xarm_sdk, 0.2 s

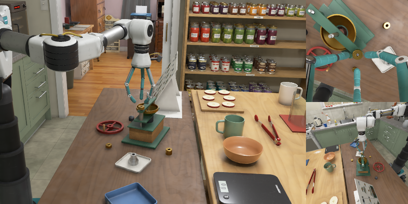R 623 -127 210, -1 0 -100, -18 -98 0, 39, tips 0 -26 199, 23 13 200, -22 13 200. Base. Camera 564 -1395 700, 8 93 -37, 100 -8 3
arm.set_servo_cartesian([623.3, -126.9, 209.9, -179.9, 0.3, -10.2])
arm.set_gripper_position(190)
arm.move_thumb(0.0, -25.9, 199.4)
arm.move_index(22.6, 12.7, 199.6)
arm.move_middle(-22.4, 13.2, 199.5)
base.move(0.0, 0.0, 0.0)

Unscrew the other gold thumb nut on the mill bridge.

arm.set_servo_cartesian([626.4, -126.5, 203.9, -179.9, -0.1, -12.2])
arm.set_gripper_position(191)
arm.move_thumb(0.0, -26.1, 199.4)
arm.move_index(22.9, 12.8, 199.6)
arm.move_middle(-22.6, 12.7, 199.5)
base.move(0.1, 0.0, 0.0)
